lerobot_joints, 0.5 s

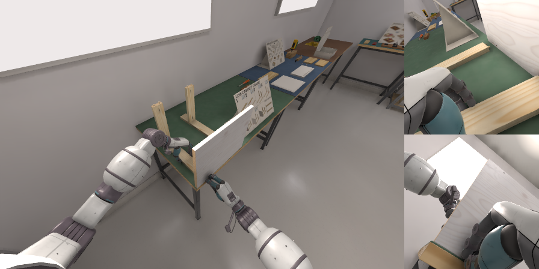R joints -1 29 -32 98 4 34 15, 486 -23 812, 69 63 -35, 26 23 94, 0, tips 20 47 153, 32 58 152, 8 62 154. L joints 29 29 -26 99 52 -68 -14, 626 124 825, -11 -12 -99, -74 68 0, 54, tips 17 -22 153, 32 -96 155, 9 -96 154. Torso joints 556. Base. Head 2 46. Camera 125 3 1538, 70 3 -72, 4 -100 0
{"right_j1.pos": -0.7, "right_j2.pos": 28.6, "right_j3.pos": -32.4, "right_j4.pos": 97.5, "right_j5.pos": 4.0, "right_j6.pos": 34.5, "right_j7.pos": 14.7, "right_grip.pos": 0, "right_thumb_x.pos": 19.6, "right_thumb_y.pos": 47.5, "right_thumb_z.pos": 152.7, "right_index_x.pos": 32.4, "right_index_y.pos": 57.9, "right_index_z.pos": 151.6, "right_middle_x.pos": 8.2, "right_middle_y.pos": 62.0, "right_middle_z.pos": 153.6, "left_j1.pos": 28.5, "left_j2.pos": 29.0, "left_j3.pos": -25.9, "left_j4.pos": 98.6, "left_j5.pos": 52.3, "left_j6.pos": -68.3, "left_j7.pos": -13.5, "left_grip.pos": 45, "left_thumb_x.pos": 16.9, "left_thumb_y.pos": -22.0, "left_thumb_z.pos": 152.6, "left_index_x.pos": 32.3, "left_index_y.pos": -95.8, "left_index_z.pos": 154.5, "left_middle_x.pos": 8.7, "left_middle_y.pos": -96.3, "left_middle_z.pos": 154.3, "t1.pos": 556.1, "forward.pos": 0.0, "left.pos": 0.0, "turn_left.pos": 0.0, "pan.pos": 2.1, "tilt.pos": 45.9}

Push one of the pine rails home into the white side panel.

{"right_j1.pos": -0.1, "right_j2.pos": 27.9, "right_j3.pos": -32.6, "right_j4.pos": 97.1, "right_j5.pos": 3.8, "right_j6.pos": 34.2, "right_j7.pos": 14.5, "right_grip.pos": 0, "right_thumb_x.pos": 20.1, "right_thumb_y.pos": 49.2, "right_thumb_z.pos": 151.6, "right_index_x.pos": 34.4, "right_index_y.pos": 64.8, "right_index_z.pos": 154.6, "right_middle_x.pos": 8.3, "right_middle_y.pos": 62.7, "right_middle_z.pos": 154.0, "left_j1.pos": 28.4, "left_j2.pos": 28.9, "left_j3.pos": -26.2, "left_j4.pos": 98.9, "left_j5.pos": 52.7, "left_j6.pos": -68.6, "left_j7.pos": -13.6, "left_grip.pos": 33, "left_thumb_x.pos": 23.2, "left_thumb_y.pos": -52.0, "left_thumb_z.pos": 145.7, "left_index_x.pos": 32.6, "left_index_y.pos": -79.4, "left_index_z.pos": 151.6, "left_middle_x.pos": 8.7, "left_middle_y.pos": -81.3, "left_middle_z.pos": 150.3, "t1.pos": 556.1, "forward.pos": 0.0, "left.pos": 0.1, "turn_left.pos": 0.0, "pan.pos": 2.1, "tilt.pos": 45.9}
